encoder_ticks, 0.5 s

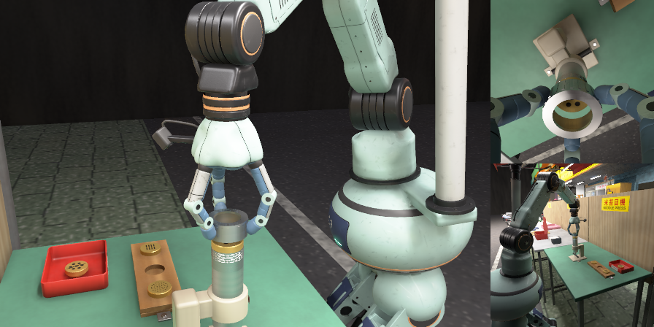R joints -50 29 83 -8 64 -168, 345 419 237, -1 -1 -100, -74 -67 1, 50, tips 0 -33 146, 29 16 146, -28 16 146. Torso joints 261. Base. Camera 370 971 498, -8 -95 -30, -100 8 1
1474,2373,2996,1963,2773,133,50,0,-33,146,29,16,146,-28,16,146,261,0,0,2048

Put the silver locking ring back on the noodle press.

1476,2376,3003,1966,2759,131,35,0,-13,139,3,3,134,-3,2,134,262,0,0,2048
